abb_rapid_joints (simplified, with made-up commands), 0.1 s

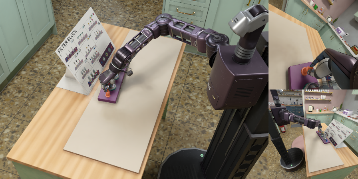R joints 74 60 -93 96 -115 41 -156, 530 -249 78, 0 0 -100, 92 38 0, 2, tips 12 28 105, 13 48 106, 6 38 53, -9 35 47, -18 35 43. Torso joints 686. Base. Camera 562 750 1168, -11 -67 -74, -99 13 4
MoveAbsJ [74.2,59.6,-92.8,96.1,-114.8,40.5,-156.4], v10, fine, tool0;
g_MoveTo 1.9;
Set_thumb [11.8,28.2,104.9];
Set_index [13.3,47.7,105.7];
Set_middle [5.7,37.6,52.9];
Set_ring [-8.5,34.9,46.9];
Set_little [-18.2,34.9,42.6];
Set_torso [686.0];
Set_base [0.0,0.0,0.0];

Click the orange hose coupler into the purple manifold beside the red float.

MoveAbsJ [76.8,60.6,-91.8,98.1,-112.6,43.8,-157.1], v150, fine, tool0;
g_MoveTo 25.5;
Set_thumb [12.8,7.5,103.9];
Set_index [12.3,69.3,104.7];
Set_middle [5.7,36.1,57.4];
Set_ring [-8.5,34.0,49.9];
Set_little [-18.2,33.9,45.6];
Set_base [-0.2,0.0,0.0];
